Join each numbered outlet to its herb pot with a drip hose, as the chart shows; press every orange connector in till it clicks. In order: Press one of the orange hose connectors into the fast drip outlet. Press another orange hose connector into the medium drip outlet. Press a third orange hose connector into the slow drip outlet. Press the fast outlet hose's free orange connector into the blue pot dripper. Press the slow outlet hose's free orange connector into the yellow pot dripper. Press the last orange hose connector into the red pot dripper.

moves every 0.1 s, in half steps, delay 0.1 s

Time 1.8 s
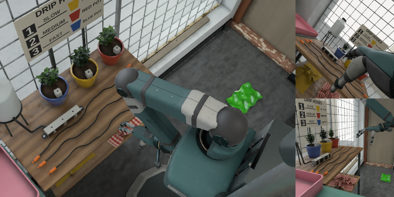C562 R525834379458588522427453549096t515488623i521606624m504606625e517738389

hold
R500504500
R500516500e500516500
R500532500e500532500
R500544500e500544500
R500552500e502550498
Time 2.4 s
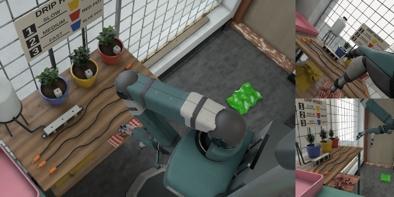C562 R525841379458588522427453549096t515488623i521606624m504606625e517745389

R500546500e502544500
R500536500e500536500
R500534500e500536500
R500536500e500538500
R500540500e500540500
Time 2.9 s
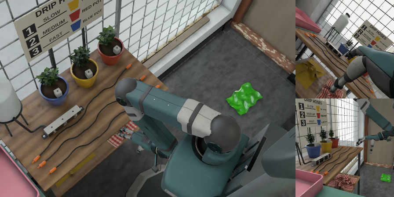C562 R525853379458588522427453549096t515488623i521606624m504606625e517756389

R500538500e500538500
R500532500e500534500
R500520500e498522502
hold
hold
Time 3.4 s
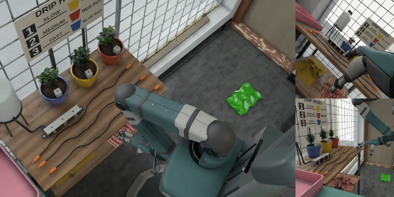C562 R525859379458588522427453549096t515488623i521606624m504606625e517763389

hold
hold
hold
Rm500499500
Ri498500500m500488501
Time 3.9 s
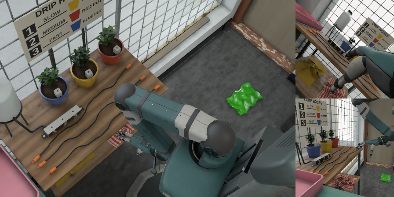C562 R525859379458588522427453549096t515488623i521606624m504606625e517763389

Ri496500500m500457488
Ri495500500m501443464
Rm502458455
Ri498500500m502481467
Rm501495486
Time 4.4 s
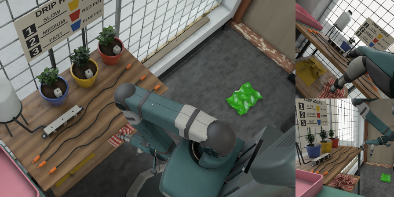C562 R525860379458588522427453549072t515488623i516604624m506545582e517763389

Rm500498493
Rm500500495
R492498500498498500500t500510501i500490501
R474494496494496500500t500512501i500489501
R454490493490494501500t500513500i500487499
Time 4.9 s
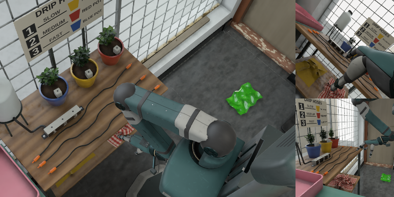C562 R522859379458588520426454549059t515496624i516596625m506544574e515760388

R440486491488492501500t500510496i499487489
R427484488486492501500t500511490i500485483
R415482485484492501500t501512484i501489486
R407480485482492499500t501510486i502490493
R405480482482494499500t501512492i501497498
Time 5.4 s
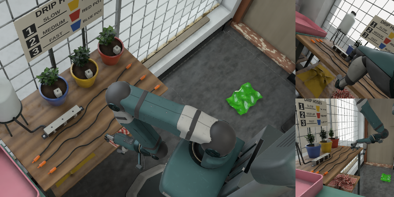C562 R501855375456590504423460549029t517515609i516575608m506544574e508742378

R405484482480496499500t500507497i500495499
R401490484480498497500i501493498m500500499
R401496484482498497500t499498500i500497500m500499500
R403502482482500497500t500501500m500499500
R403510482482502497500t500504499i500496499m500500499
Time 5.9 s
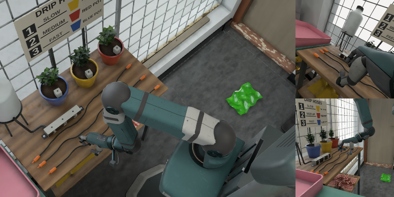C562 R474853370458590487421471554020t516521607i517569607m506543574e507728368

R403516484482502497500t501514496i502487495m500500497
R405522484482504495500t501500500i500502501m500501500
R407528485482504495500t500497501
R409530485484504495500m500500502
R415528485486504497500
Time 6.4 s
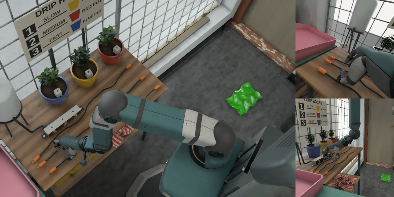C562 R447860365461588473422484560017t517524606i517570608m506544574e504732362

R424524490488504497500i500501500
R436522492488504497500
R450518493490504497500
R462514496494504498500
R476508499496502500500
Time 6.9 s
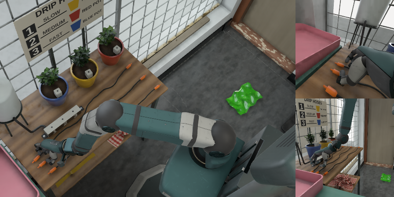C562 R431866362463586466424492564018t517524606i517571608m506543574e503741359

R490504499
hold
R500498502500500500500
hold
hold
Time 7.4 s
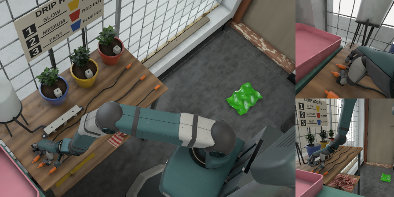C562 R429866362463586466424493565018t517524606i517571608m506543574e503742359

hold
R494504502498500492500t500502500i500498499
R488510505499500486500t501509497i501491496m500500498
R482512507499500482500t500503499i500496499m500500499
R479512509497500478500t501510497i501491497m500500498
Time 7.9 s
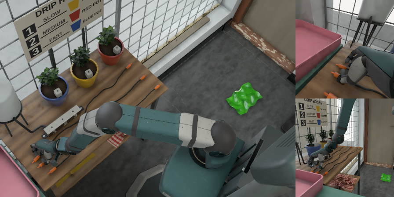C562 R427868362470589465424501565010t517529605i518565606m506543573e503743359

R481512509497500478500t500499501i500499501m500500501
R484516507497500480500t501506499i501493498m500500499
R488520505499500486500t500495502i499505502m500500502
R494524506498500492500i499505502
R496516508498504500500
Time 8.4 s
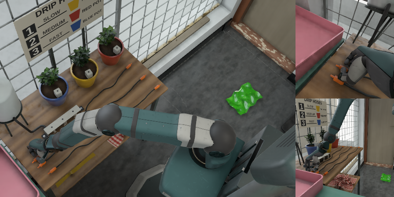C562 R424873364485592463425514565009t518529606i518565607m506543574e503749359

R493504510496508504500
R493500510494510506500
R491500512494512508500
R491500512494512508500
R493500510496508506500
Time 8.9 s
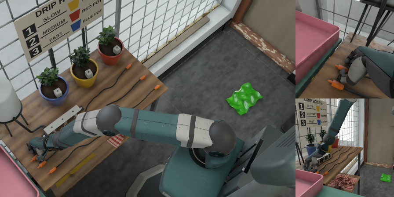C562 R421874366476588460431514571012t518527606i517567607m506543574e504751361

R498500506498504504500
hold
hold
hold
R502504498502500508500t500505500i500495500
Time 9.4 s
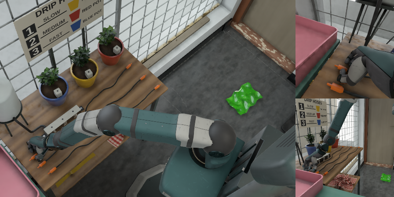C562 R421874367474588459432513572012t518527606i517567607m506543574e504752361

R502508498505498516500
R502510498507498520500i501495500
R502510498505498518500i500495500
R502508498503498510500t500501500i500496500
Rt500498500i501496500
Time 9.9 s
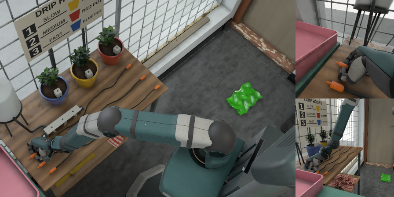C562 R421875367462585463430500571003t518533606i518560607m506543574e504755361

Rt500502499i501496499
Rt501513494i503488493m500500497
Rt502522488i504481487
Rt502524486i503479485m500500497
R500504500m500500497
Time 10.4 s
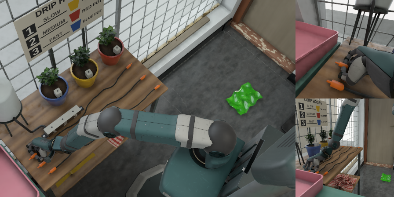C562 R421875367462585463430500571000t518535605i519557606m506543571e504755361

Ri504479485m500500497
Rm499493500
hold
hold
hold
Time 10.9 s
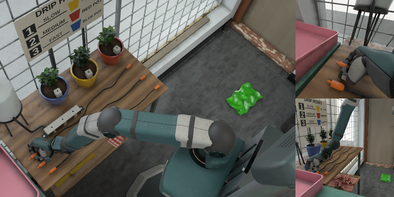C562 R421875367462585463430500571000t518535605i519557607m505537571e504755361

hold
hold
hold
hold
hold
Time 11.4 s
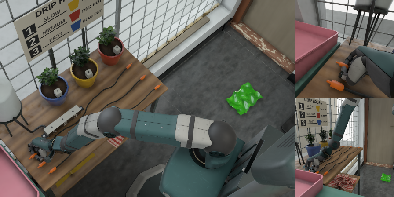C562 R421875367462585463430500571000t518535605i519557607m505536570e504755361

hold
R500482500502498500500
R502460500506494500500
R502450498512490501500
R502452496516484501500
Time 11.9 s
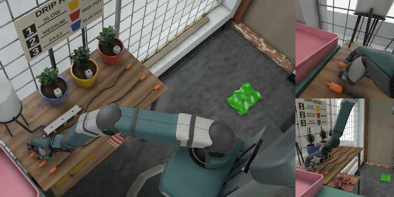C562 R421868367463586465427496568000t518535605i519557607m505536570e504747361

R502452494522480501500
R504452494524478501500
R506452498526478500500
R510456503528478500500
R514464509528478502500
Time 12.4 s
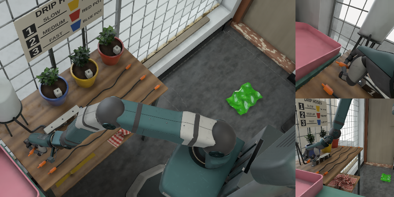C562 R423855367468593480415481549000t518535605i519557607m505536570e504734361

R515470515528480502500
R517476521530482502500
R520480527530482500500
R524484529530484500500
R524488531530484500500
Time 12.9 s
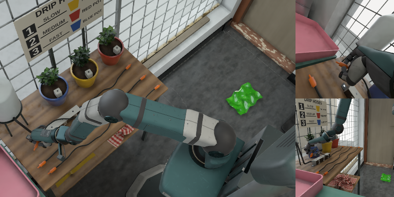C562 R428849374469595501408470526000t518535605i519557607m505536570e506727363

R526492536532484500500
R528494540532486500500
R530496542532486498500
R530498542532486498500
R529498544532488498500
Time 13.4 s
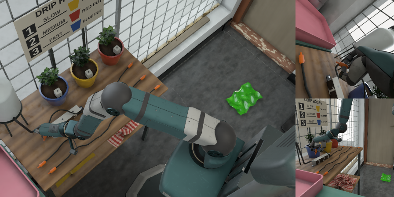C562 R436847386468591526406466503000t518535605i519557607m505536570e507724368

R529500544532488498500
R529500544534488496500
R529500544534490496500
R531500544532490496500
R531500544532490496500
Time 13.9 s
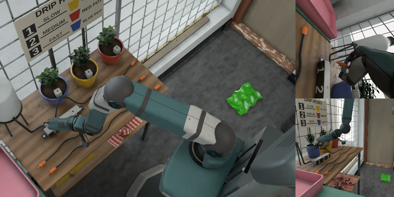C562 R444847398467580550406472482000t517535605i519557607m505536570e509725373

R529500544534490494500
R529500544534492494500
R529500544534492494500
R529500544532494494500
R528500542530494494500
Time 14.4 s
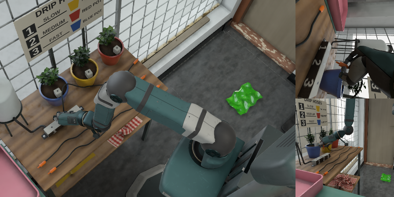C562 R452846410466563570407485467000t517535605i519557607m505536570e511727379

R526500540530494494500
R522502533526496494500
R518502527520498493500
R513500521514498495500
R509500515510500497500
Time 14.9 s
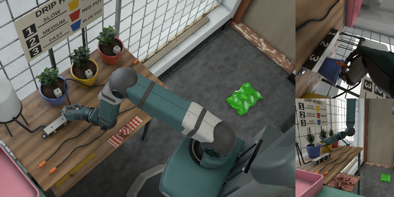C562 R457846419466548581408499462000t517535605i519557607m505536570e512730384

R506500508
R504500504502500500500
hold
R500500500
hold
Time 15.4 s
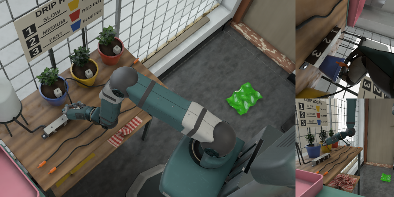C562 R458846420466546582408500462000t517535605i519557607m505536570e513730384

hold
R500514504504500502500
R498528506506500504500
R496534508506500504500
R496534506506500504500
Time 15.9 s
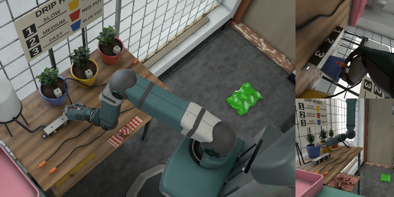C562 R457850421465543583408499461000t517535605i519557607m505536570e512737385

R498530504506500504500
R500524502
R500520500
R500516500
R500514498
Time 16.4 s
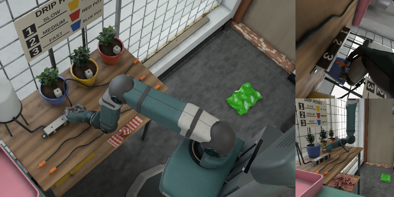C562 R457857422464540584408498461000t517535605i519557607m505536570e512745385

R500512498
R500514500
R502514500
R502512500
R502508500
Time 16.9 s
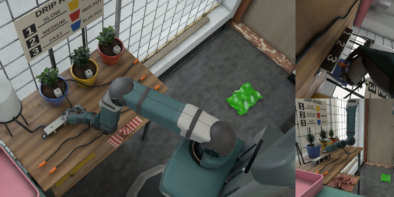C562 R457860422464540584408498461000t517536605i519557607m505536570e512748385

hold
hold
hold
R502508500
R504514500
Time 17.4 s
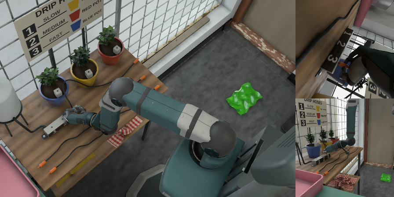C562 R457860422464540584408498461000t517536605i519557607m505536570e512748385

R506518500
R506520500
R506522500
R506520500
R506520500
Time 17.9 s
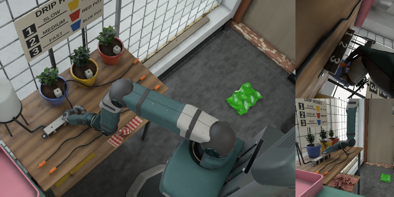C562 R458862422464539584408497461000t516536605i518558607m505536570e512750385

R506522500
R506522500
hold
hold
R504512500t505516491i504482489
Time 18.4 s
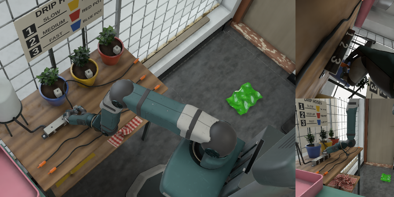C562 R458862422464539584408497462000t514537604i518558607m505536570e512751385

R502506500t502506497i501493497
R502504500t500499500i500501500
R500500500t500497500i500503500
R500498498t500495500i500504499
R502494492502498500500t500489500i498511499m500503502
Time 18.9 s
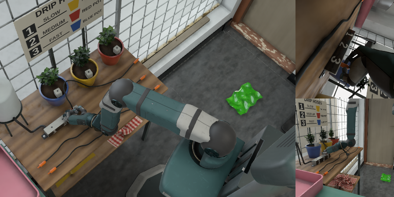C562 R458862421464540584408498461001t514533605i518561607m505536570e512750385

R509488479t502488502m501504502
R516482465500496500500t502493502i499506501m501505502
R521478449496494500500t502498501m501504502
R520474439492494502500m500503502
R511480441482496505500
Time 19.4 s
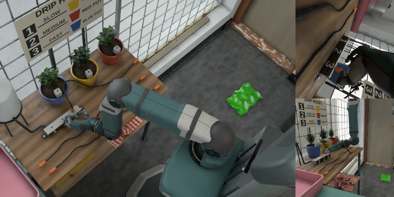C562 R462857410460542581410497457018t516523606i517571608m506543574e510743381

R499486448471500508500
R490492457467504508500
R486496463466506506500
R484496465466506506500
R484496467468506506500
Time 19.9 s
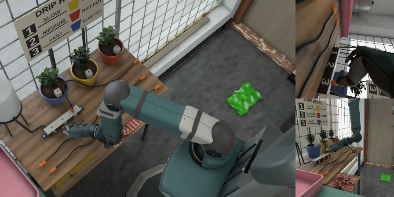C562 R459855398459562567409478464019t516523606i517571608m506543574e508737375

R484498469466508506500
R482498469466508506500
R482498467466508504500
R484498467466508504500
R484498469468510504500
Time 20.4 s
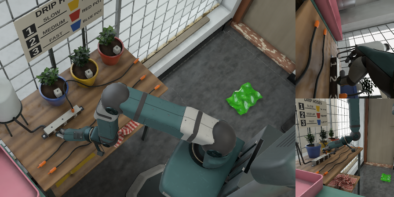C562 R455855388460579547408465481019t516523606i517571608m506543574e507734371

R484500469468510504500
R484500467466510504500
R484500467466512502500
R484500469468512502500
R484502469468512502500
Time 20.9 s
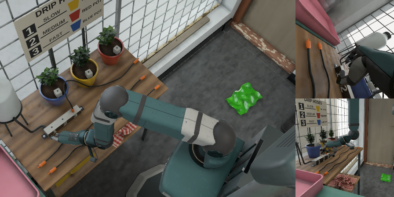C562 R451856379461589525409459503019t516523606i517571608m506543574e506732367

R484502471468512502500
R484502471468512502500
R482504471468514502500
R482506471468514500500
R484508473468514500500
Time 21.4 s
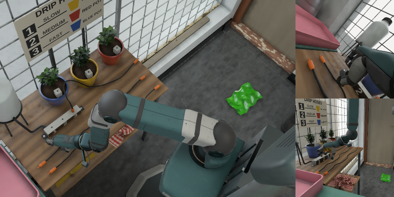C562 R446857370462592501411463527019t516523606i517571608m506543574e505732363

R484508473468514500500
R484510473468514500500
R481512475468516500500
R481514477468516498500
R481516479470516498500
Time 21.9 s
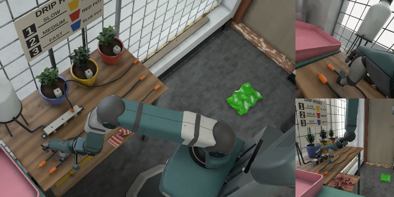C562 R441860362460589479417475550019t516523606i517571608m506543574e504735359

R483518481472516498500
R485520483474516498500
R485516485478514501500
R487514487482512499500
R490512491486508499500
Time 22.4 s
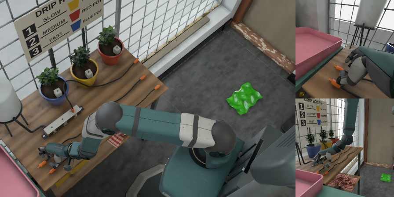C562 R436865357457583464425489565019t516523606i517571608m506543574e503740357

R494510496490506499500
R496504498494504500500
hold
hold
R486518507498502498500t501505500i501495500
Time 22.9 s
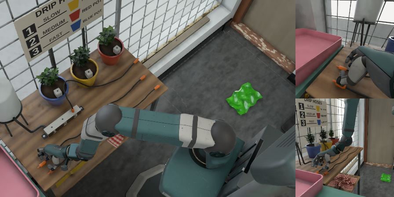C562 R435866356456581461427493568019t516523606i517571608m506543574e503742357

R471534510494504494500
R473538508494504492500i501495500
R486530505496504494500i500495500
R496522504t500501500i500495500
R500516504t500502500i500495500
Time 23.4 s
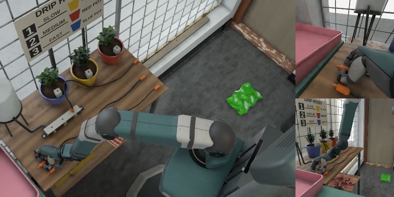C562 R430874358459582459429500570009t517528606i518563608m506543574e503750357

R500508502t500503500i501495500
R502506500t500504500i501495500
Rt499499500i500495500
Ri500495500
Rt500504499i501496498
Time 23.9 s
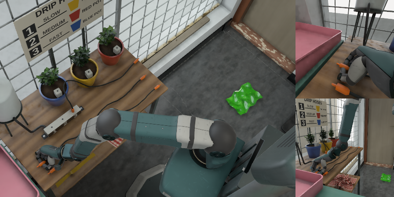C562 R430875358459582460429499570005t518529606i519556608m506543574e503751357

Rt501515494i503488492m500500497
Rt502524488i504481486
Rt502525485i505479484m500500497
Rt502525485m499490497
Rm499492499
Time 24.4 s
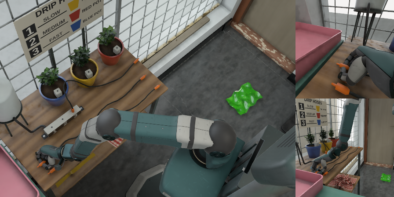C562 R430875358459582460429499570000t519533606i519556608m506541571e503751357

hold
hold
Rm500501500
hold
hold
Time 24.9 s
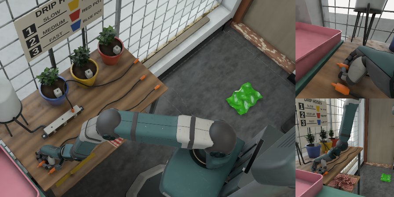C562 R430875358459582460429499570000t518534606i519556608m505536570e503751357

hold
hold
hold
hold
hold
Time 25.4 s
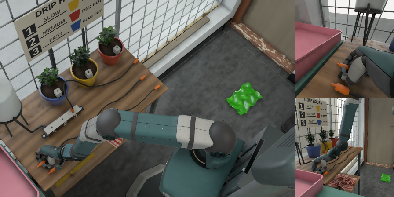C562 R430875358459582460429499570000t518534606i519556608m505537570e503751357

hold
hold
hold
R500484502502498502500
R498462504506496504500
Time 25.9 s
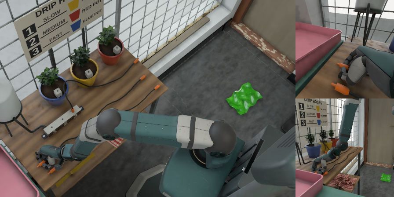C562 R430874358459582460429498570000t518534606i519556608m505537570e503750357

R494456506511492511500
R492464508517490515500
R489468509521488515500
R487466511525488517500
R487466513527488520500
